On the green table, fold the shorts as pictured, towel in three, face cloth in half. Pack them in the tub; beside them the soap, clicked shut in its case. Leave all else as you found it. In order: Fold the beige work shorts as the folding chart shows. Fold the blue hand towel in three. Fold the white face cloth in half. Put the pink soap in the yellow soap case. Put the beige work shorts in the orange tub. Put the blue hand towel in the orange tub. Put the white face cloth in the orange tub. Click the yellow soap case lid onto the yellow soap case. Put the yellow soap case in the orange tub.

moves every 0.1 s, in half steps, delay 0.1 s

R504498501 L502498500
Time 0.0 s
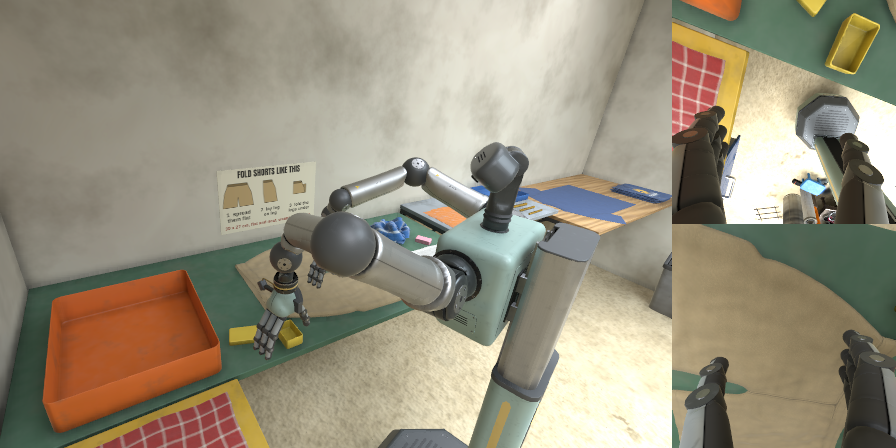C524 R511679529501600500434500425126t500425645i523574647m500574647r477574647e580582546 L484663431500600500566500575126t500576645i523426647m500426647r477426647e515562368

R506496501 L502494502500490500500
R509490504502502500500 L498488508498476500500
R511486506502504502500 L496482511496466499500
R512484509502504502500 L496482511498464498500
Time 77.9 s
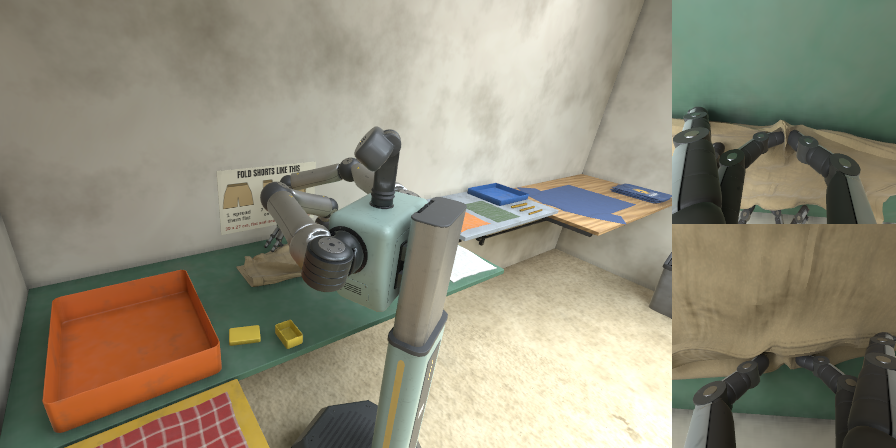C524 R460702626499600499429499429023t500476643i523596635m500517643r477600631e528601608 L494701575484597518426500433000t500512643i523412640m500494644r477422645e467599509

Rt500504501i500497502m500500502r500494505
Ri500499501m500503503r500495504
Rt500498502i500504497m500506503r500499501
Rt500494502i500511492m500511503r500506495
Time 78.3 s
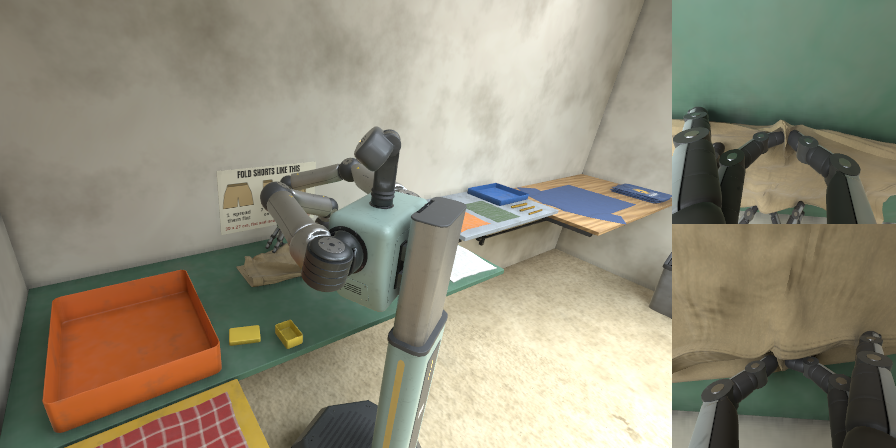C524 R460703626499600499429498429007t500484642i523589640m500509642r477593637e528601608 L494701575484597518426500433000t500512643i523412640m500494644r477422645e467599509

Rt500490502i500510493m500513503
Rt500490503m500511503r500509493
Rt500489503i500504496m500509502r500507494
Rt500490503i500505495m500507502
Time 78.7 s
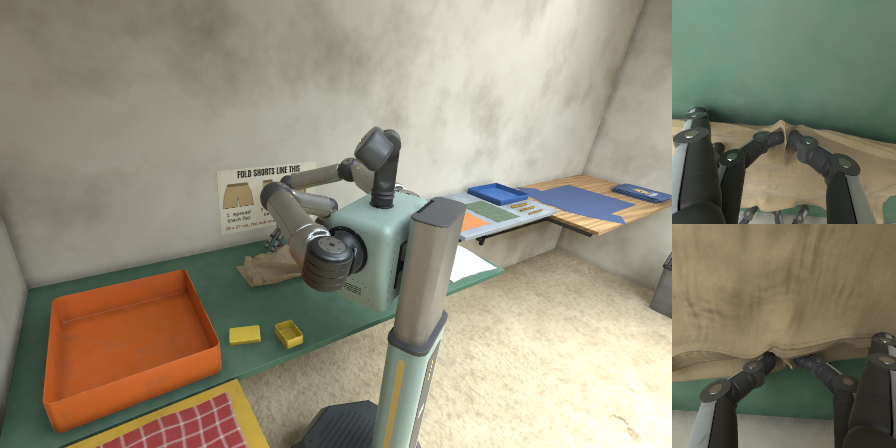C524 R460702625498600499429498429022t500480643i523597634m500520646r477598633e528601608 L494701575484597518426500433000t500512643i523412640m500494644r477422645e467599509

Rt500491502i500505496m500506501
Rt500496502m500501501
Rt500503499i500501500m500493498r500501499
Rt500510498i500496504m500483495r500499501
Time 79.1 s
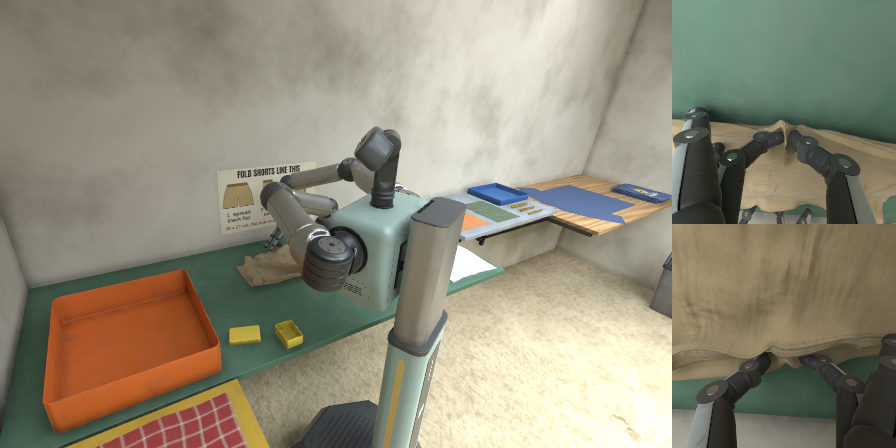C524 R460702625498600499429498429032t500476644i523603629m500525647r477600631e528601608 L494701575484597518426500433000t500512643i523412640m500494644r477422645e467599509

Rt500516495i500493506m500475490r500496503
Rm500481493r500494505
Rt500511497i500492506m500488496r500493505
Rt500505500i500494505m500497501r500494505
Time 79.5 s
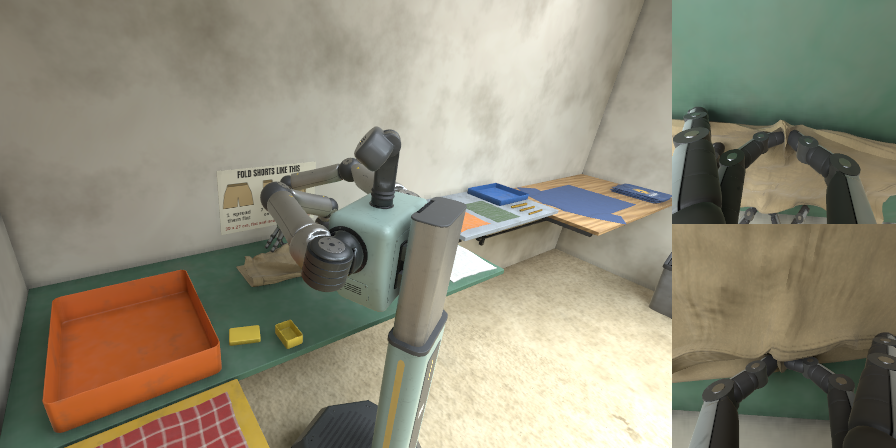C524 R460703626499600499429498429003t500486642i523596635m500506640r477597634e528601608 L494701575484597518426500433000t500512643i523412640m500494644r477422645e467599509

Rt500503500i500498501m500499501r500497502
Rt500499501i500504497m500504502r500503497
Rt500495503i500511491m500511505r500508493
Rt500494503i500509493m500512505r500510492
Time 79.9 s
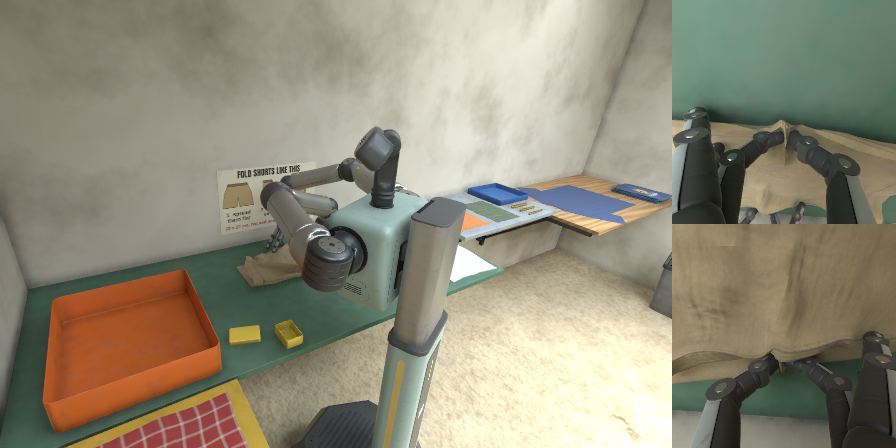C524 R460703625498600499429498429003t500487643i523591638m500507642r477592638e528601608 L494701575484597518426500433000t500512643i523412640m500494644r477422645e467599509

Rt500495502i500508493m500507503r500509493
Rt500503499i500502498m500491497r500503498
Rt500511496i500496503m500479491r500494505
Rt500516493i500494505m500473486r500494505
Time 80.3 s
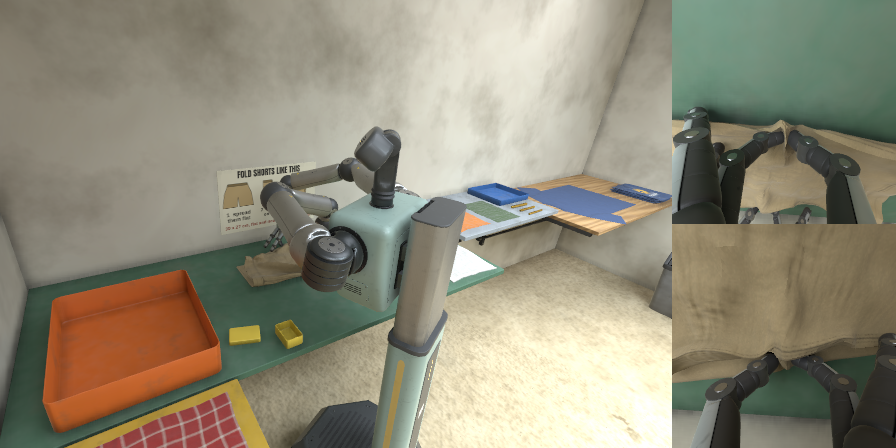C524 R460702625498600499429498429012t500485643i523601631m500515646r477602629e528601608 L494701575484597518426500433000t500512643i523412640m500494644r477422645e467599509

Rt500518491i500494505m500474485r500494505
Rt500518492i500494505m500474485r500494505
Rt500518492i500493505r500493505
Ri500493504r500493505
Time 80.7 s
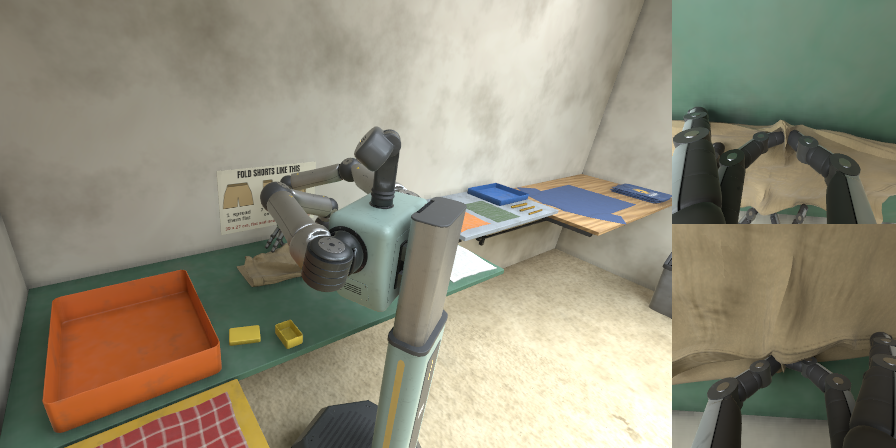C524 R460703625499600499429498429001t500489642i523595636m500507643r477595635e528601608 L494701575484597518426500433000t500512643i523412640m500494644r477422645e467599509

Rt500518491i500494504m500473484
Ri500494504r500496503
Ri500493504
Ri500496502m500472484r500498501
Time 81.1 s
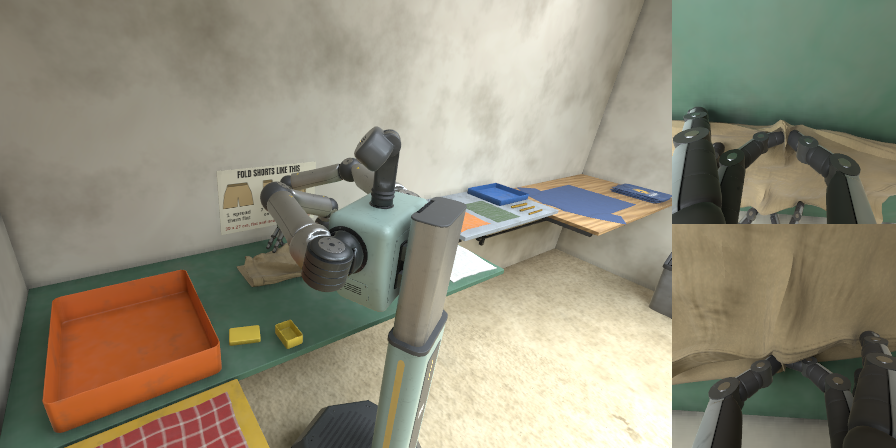C524 R460703626498600499429498429001t500489643i523587641m500508644r477589640e528601608 L494701575484597518426500433000t500512643i523412640m500494644r477422645e467599509

Rr500501499
Ri500498501
Ri500497501
R501498496t500519491 L499496496
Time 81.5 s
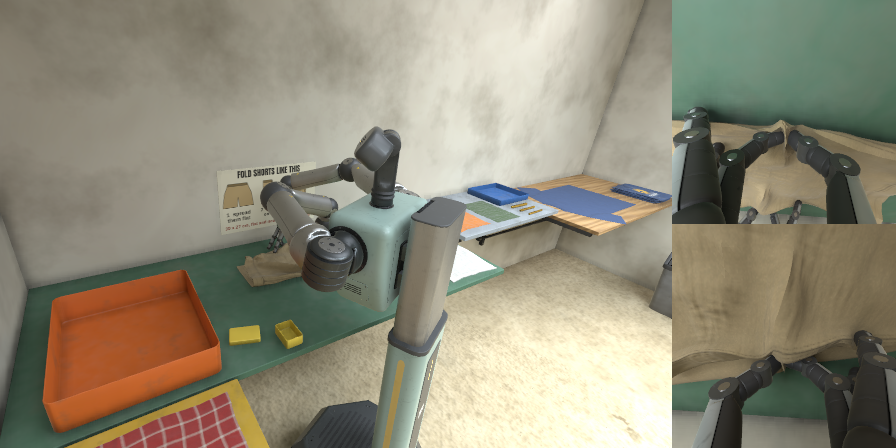C524 R460703625498600499429498429001t500489643i523583643m500508644r477585643e528601608 L494701575484597518426500433000t500512643i523412640m500494644r477422645e467599509

R499490496i500497501 L497490495500502500500
R495480493502502500500i500497501m500472483 L493482494
R492472490t500519490 L492474490502502500500
R490468490504502501500m500471483 L490470488502502500500
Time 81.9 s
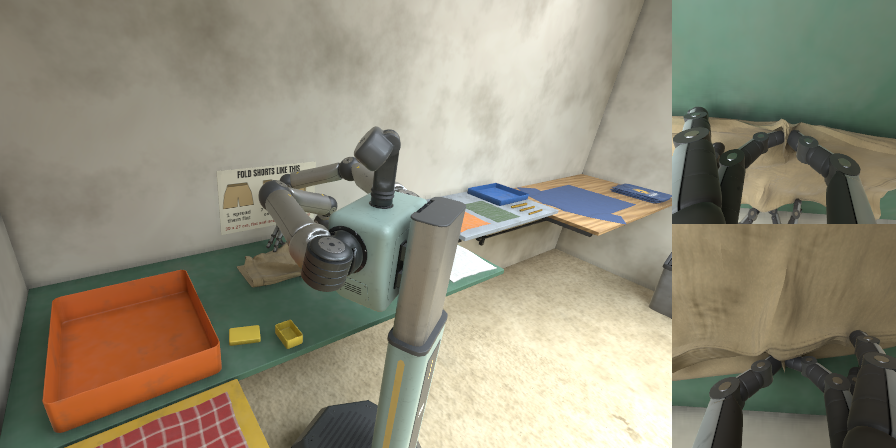C524 R459700625498600499429498430001t500489643i523579644m500508644r477585643e528600608 L493699574484597518425500433000t500512643i523412640m500494644r477422645e466598508

R486464487503502503500 L486468487500502500500
R483462484503504503500 L483466484500504500500
R479462481504504501500 L477464483500504500500
R474460478504504501500e478478481 L474462480500504500500
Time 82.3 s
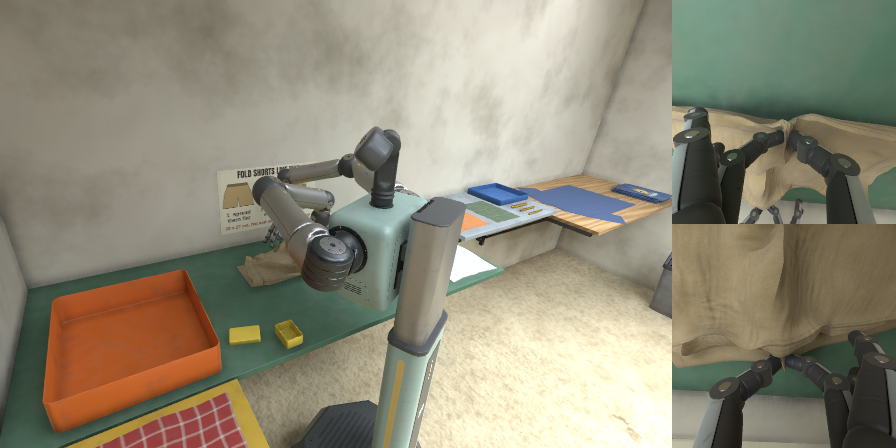C524 R456693623497600502427499431001t500489643i523578645m500508644r477585643e528597607 L489692572484597519424500435000t500512643i523412640m500494644r477422645e462594505

R470458477503504503500 L470462477
R471460475503504503500 L469462475500502500500
R469460475503504503500 L469462475498504500500
R469464475503504503500 L469466475498504500500
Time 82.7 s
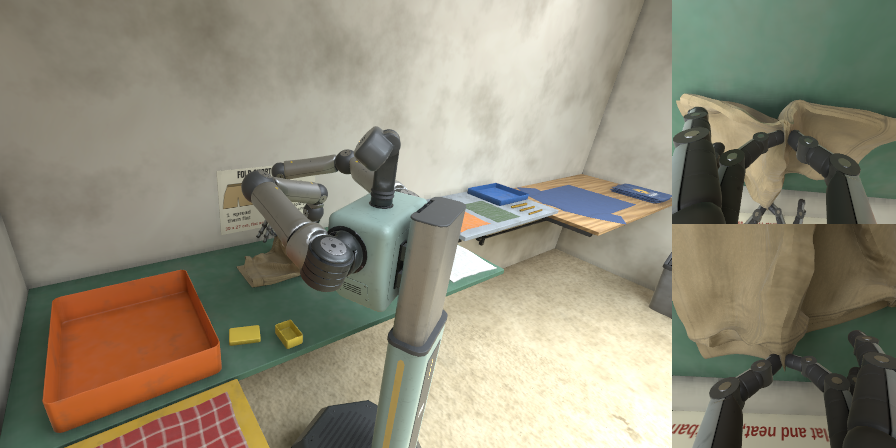C524 R449685618495600505425500433001t500489643i523578645m500508644r477585643e524592604 L483684567485597519422500437000t500512643i523412640m500494644r477422645e456588498

R469466475503502503500 L468468477500504500500
R472470478503502503500 L470472477
R476474478503502503500 L474476478500502500500
R483482484 L481482484
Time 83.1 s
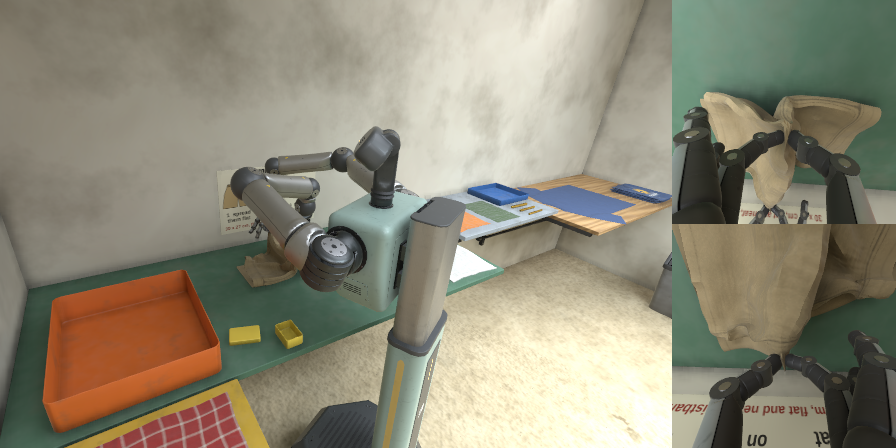C524 R443678614493600507424500435001t500489643i523578645m500508644r477585643e520589600 L476677563486597519421500439000t500512643i523412640m500494644r477422645e450584492

R494490491502502500500
hold
R502498498
hold
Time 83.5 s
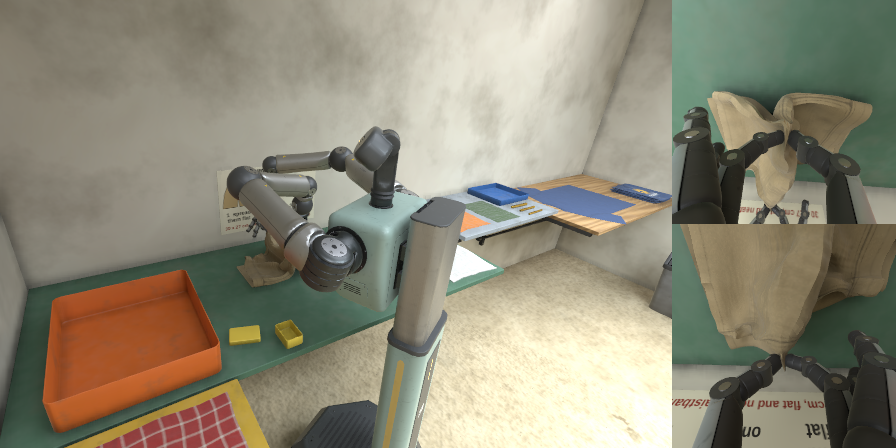C524 R441677612493599508423500436001t500489643i523578645m500508644r477585643e518588598 L474676561486597519420500439000t500512643i523412640m500494644r477422645e448583489

hold
hold
hold
hold
R493486492 L493486492e498488491
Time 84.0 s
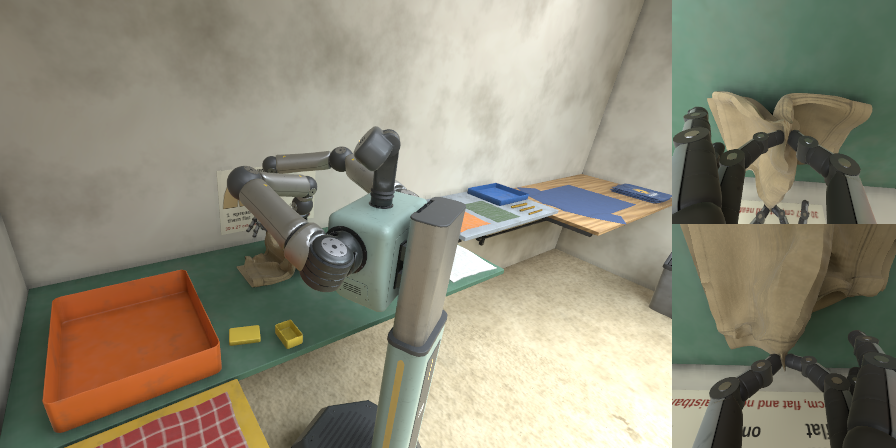C524 R441677612493599508423500436001t500489643i523578645m500508644r477585643e518588598 L474676561486597519421500439000t500512643i523412640m500494644r477422645e448583489

R484474486502500502500 L484474486500502500500e500468482
R478464479503502503500 L476466480e498458471
R476460477503502503500 L474462478502502500500e493464468
R472456476503502503500e473478465 L471460475500502500500
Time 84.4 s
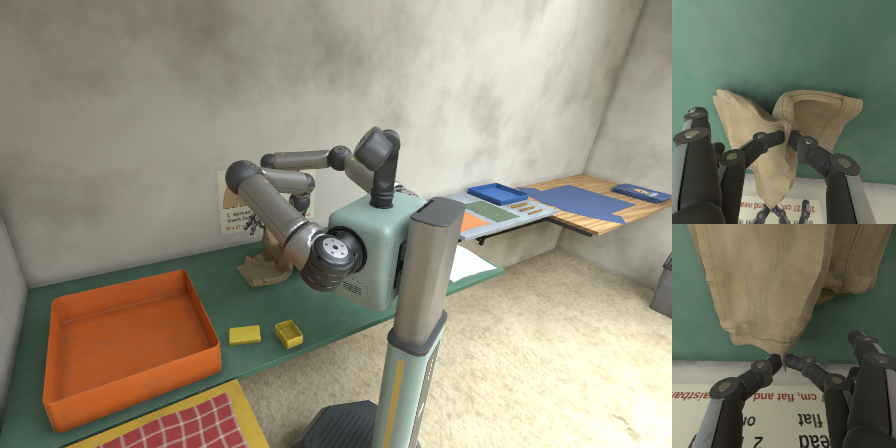C524 R438672610492599509423500436001t500489643i523578645m500508644r477585643e516586596 L471672559486597519420500440000t500512643i523412640m500494644r477422645e448577485

R469456473505502503500e470470457 L467458474500504500500
R465456472505504503500e469476454 L463458474
R462456469505504503500e465484452 L461456471500502500500
R462458467505502503500 L462458469500504500500
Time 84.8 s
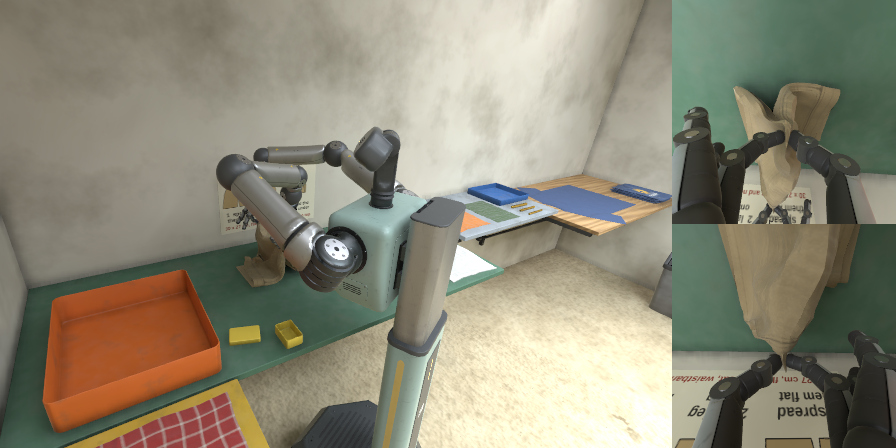C524 R430662605490599513421500438001t500489643i523578645m500508644r477585643e509579586 L463662554486597520419500442000t500512643i523412640m500494644r477422645e444570474

R462460467505502503500 L462460469
R462462469505504505500 L459464471500502502500
R465466472 L463468472
R469472475503502503500 L467472474498502500500
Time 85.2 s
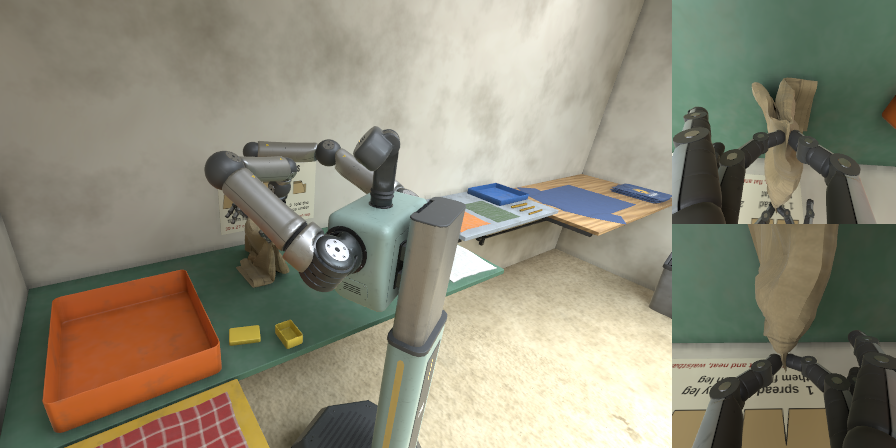C524 R422655599488598516420500439001t500489643i523578645m500508644r477585643e504578578 L455655548486597520417500444000t500512643i523412640m500494644r477422645e441567467

R471476475503502503500 L468474477
R474480478503502503500 L472480480500502500500
R481484482503502503500 L479484483
R492490488 L490490490
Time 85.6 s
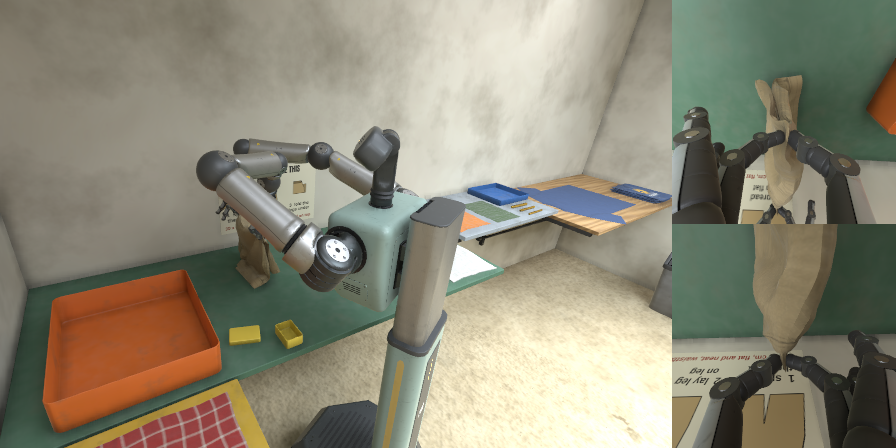C524 R414650594486597519419500441001t500489643i523578645m500508644r477585643e498579567 L448650543487597520417500445000t500512643i523412640m500494644r477422645e439565459

hold
hold
hold
R504498499
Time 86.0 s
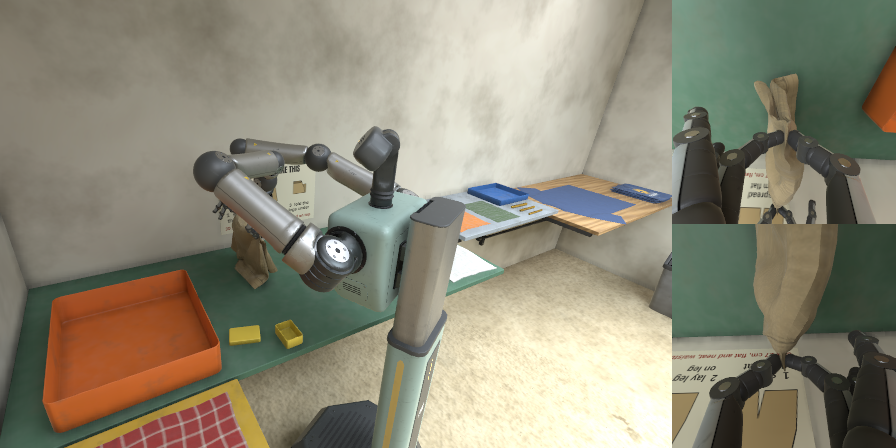C524 R413649593486597520419500441001t500489643i523578645m500508644r477585643e497580565 L446649542487597520417500445000t500512643i523412640m500494644r477422645e439565457

hold
hold
L504498499
hold
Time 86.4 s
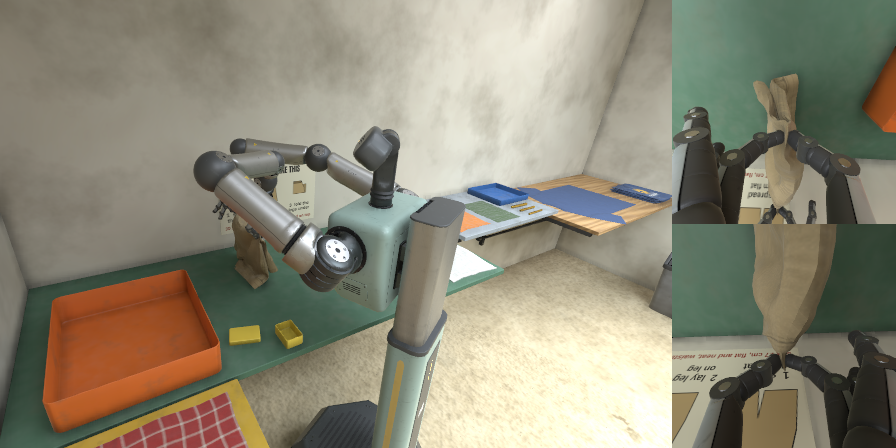C524 R412649593486597520419500441001t500489643i523578645m500508644r477585643e497580565 L446649542487597520417500445000t500512643i523412640m500494644r477422645e439565458

hold
hold
hold
hold
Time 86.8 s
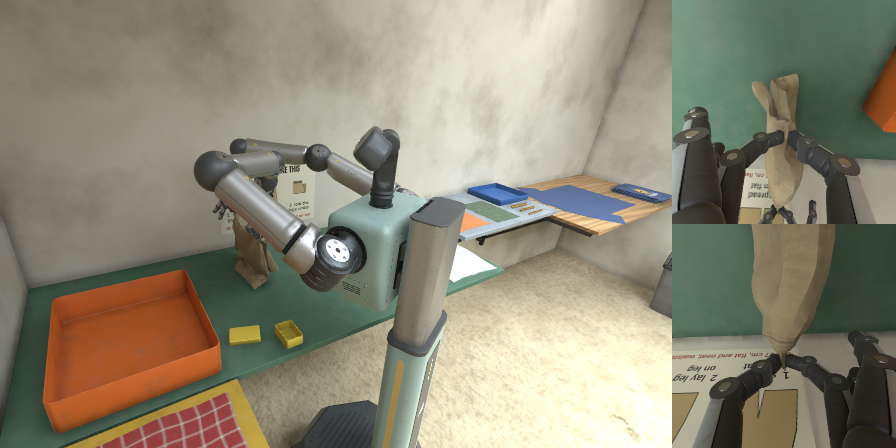C524 R413649593486597520419500441001t500489643i523578645m500508644r477585643e496580565 L446649542487597520417500445000t500512643i523412640m500494644r477422645e439565458

hold
hold
hold
R506504499 L504502501
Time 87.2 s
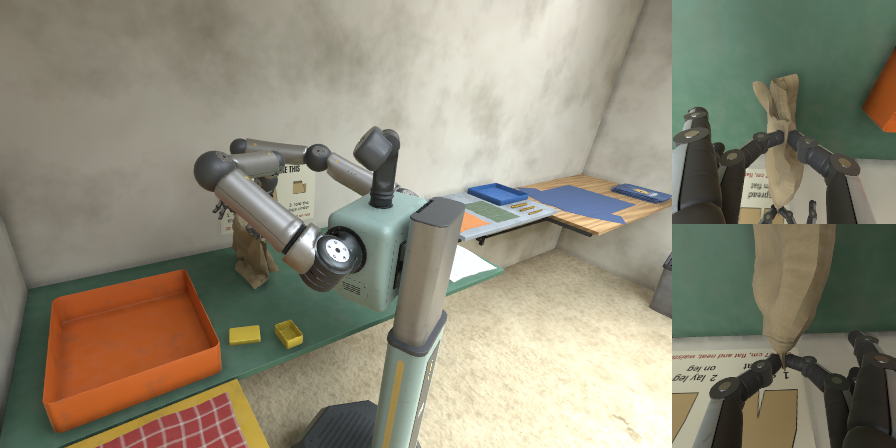C524 R413649593486597520419500441001t500489643i523578645m500508644r477585643e496580565 L446649542487597520417500445000t500512643i523412640m500494644r477422645e439565458

R510510502 L506506501
R511514504498500500500 L509510504
R513514505 L513512505
R517514508498500498500e508502512 L517514508
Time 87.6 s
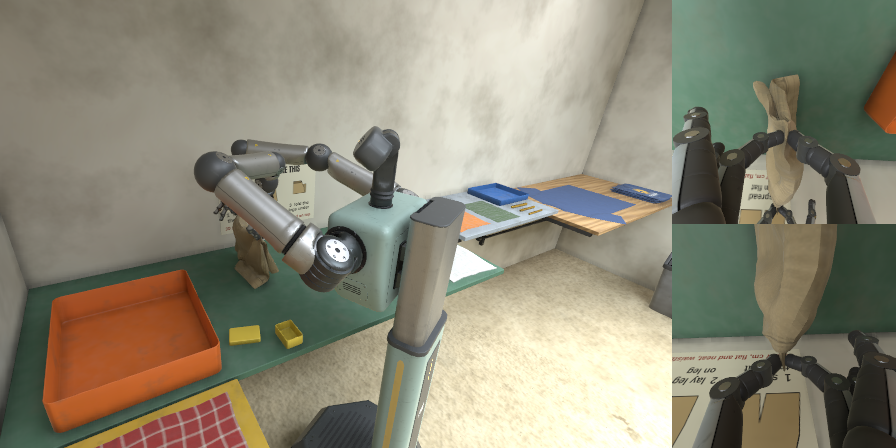C524 R413651594486597519419500441001t500489643i523578645m500508644r477585643e497580567 L447650543487597520417500445000t500512643i523412640m500494644r477422645e439566459

R522514511498500498500 L518512510
R528514512 L524512513e508502522
R531512517498500500500 L529512516
R536512522496500499500 L535512520
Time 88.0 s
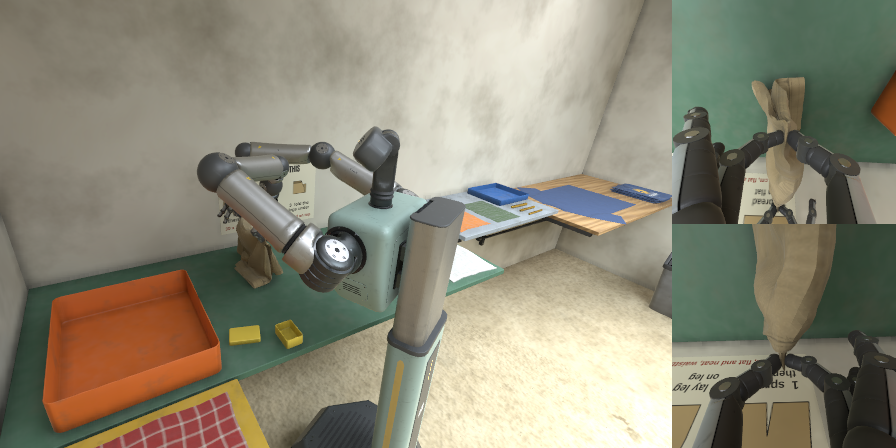C524 R417655596487598518419500441001t500489643i523578645m500508644r477585643e501579572 L450654545487597520417500445000t500512643i523412640m500494644r477422645e440567462

R538510522497500497500 L539510521
R540510523 L540508523
R542508523498500500500 L540506523
R542506525498500500500 L540506523
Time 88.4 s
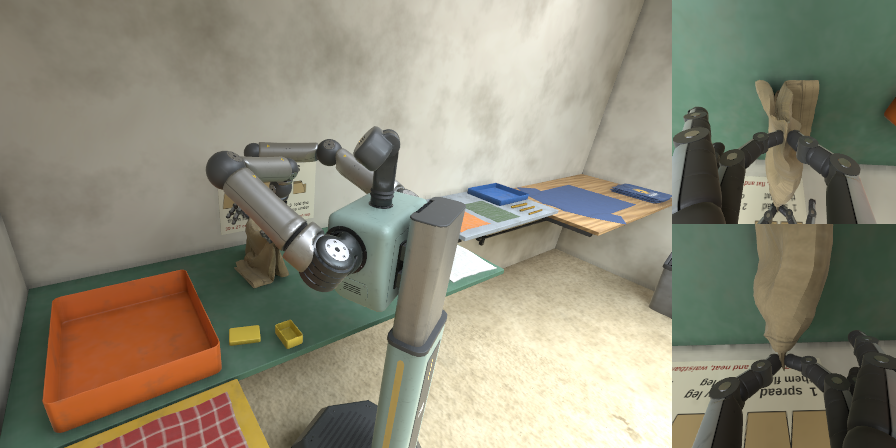C524 R424657601489598516419500441001t500489643i523578645m500508644r477585643e507578581 L458656550487597520417500445000t500512643i523412640m500494644r477422645e443568470

R540504523498500498500 L540504523
R535502520498500498500 L535502520
R529500516 L530500515
R519498508 L519500508
